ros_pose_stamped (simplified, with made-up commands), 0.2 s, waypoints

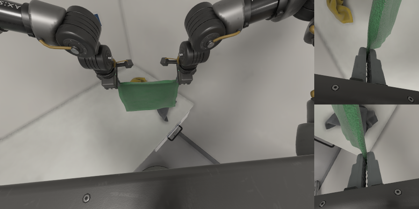R 533 -147 1141, 41 0 -91, 91 0 41, 5. L 534 148 1141, 41 0 -91, -91 0 -41, 4. Base. Head -5 55. Camera 122 -6 1531, 57 -5 -82, -9 -100 0
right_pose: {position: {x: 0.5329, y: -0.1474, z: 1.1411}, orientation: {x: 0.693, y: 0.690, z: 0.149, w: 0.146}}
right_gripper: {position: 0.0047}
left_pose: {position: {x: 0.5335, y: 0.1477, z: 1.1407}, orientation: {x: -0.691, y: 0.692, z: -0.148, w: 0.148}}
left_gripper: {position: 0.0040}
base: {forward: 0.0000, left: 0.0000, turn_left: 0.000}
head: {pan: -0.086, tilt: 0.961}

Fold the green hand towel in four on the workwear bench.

right_pose: {position: {x: 0.5327, y: -0.1473, z: 1.1414}, orientation: {x: 0.692, y: 0.691, z: 0.149, w: 0.147}}
right_gripper: {position: 0.0043}
left_pose: {position: {x: 0.5333, y: 0.1478, z: 1.1409}, orientation: {x: -0.692, y: 0.691, z: -0.148, w: 0.148}}
left_gripper: {position: 0.0000}
base: {forward: 0.0002, left: 0.0000, turn_left: 0.126}
head: {pan: -0.084, tilt: 0.960}
